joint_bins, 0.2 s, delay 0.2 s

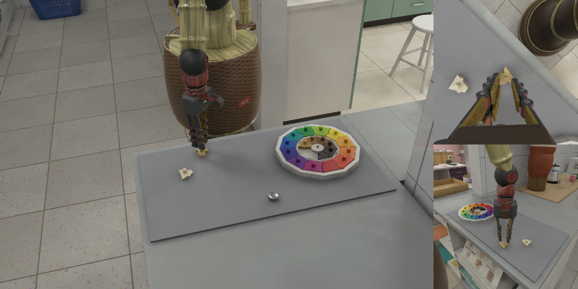R joints 43 12 40 106 0 22 115, 357 -298 65, 0 0 -100, -38 92 0, 22. Torso joints 316. Base. Camera 1355 -893 922, -67 44 -60, 58 81 -6

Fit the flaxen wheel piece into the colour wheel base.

128 131 130 127 128 122 128 12 128 128 128 128
